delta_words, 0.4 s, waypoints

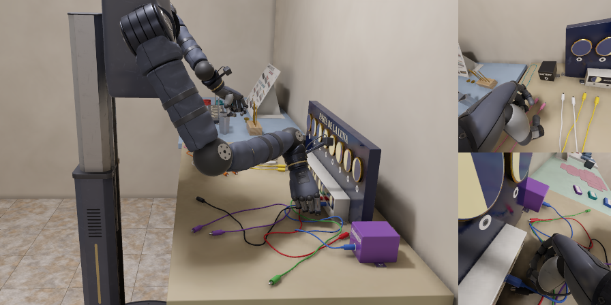R 262 546 1201, 30 94 16, 4 15 -99, 0, tips 23 42 105, 19 51 107, 6 45 62, -10 43 56, -22 42 51. L 46 394 1733, 24 94 -25, -72 0 -69, 12, tips 17 -28 106, 18 -66 108, 6 -43 74, -10 -40 66, -21 -39 60. Base. Camera 558, 1 30 96, 100 -2 0

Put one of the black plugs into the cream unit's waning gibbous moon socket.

R left 6 up 6t498512492i503489491m500500502r500499502l501499502 L left 1 up 1 open 1t500501501i500500500m500500500l500500500 B500500500
